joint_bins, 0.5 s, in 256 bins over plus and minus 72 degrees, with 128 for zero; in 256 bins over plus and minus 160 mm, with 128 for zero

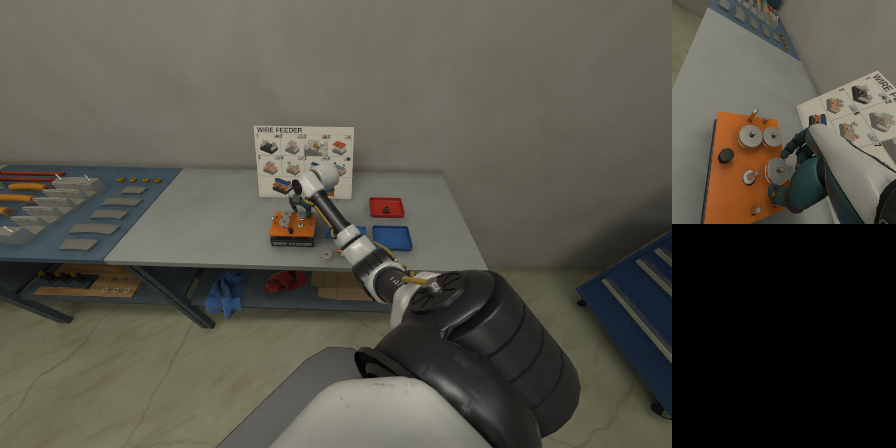R joints 29 23 83 30 -75 -13, 576 -367 94, 1 0 -100, 98 18 0, 26, tips 15 19 124, 16 75 126, 7 45 63, -10 43 56, -22 42 51. Torso joints 432. Base. Head -43 47. Camera 52 -59 675, 50 -46 -73, -68 -74 0

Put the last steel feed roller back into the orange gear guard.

105 136 165 124 120 157 72 128 128 128 127 128 127 128 127 136 128 126 134 128 127 132 128 128 128 128 128 128
